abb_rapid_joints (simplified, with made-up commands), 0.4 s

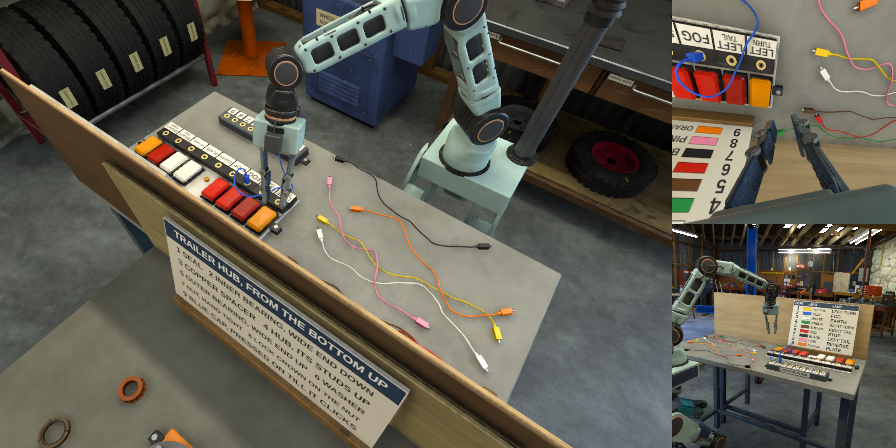R joints 38 23 2 87 17 59 -67, 530 -287 146, 33 7 -94, -38 93 -6, 28. Torso joints 251. Base. Camera 941 139 836, -50 -31 -81, -56 83 3
MoveAbsJ [38.5,22.7,2.0,86.8,16.5,58.6,-66.5], v10, fine, tool0;
g_MoveTo 27.7;
Set_torso [250.8];
Set_base [0.0,0.0,0.0];

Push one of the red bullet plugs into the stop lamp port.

MoveAbsJ [27.1,30.6,3.5,76.8,7.7,64.6,-59.6], v300, fine, tool0;
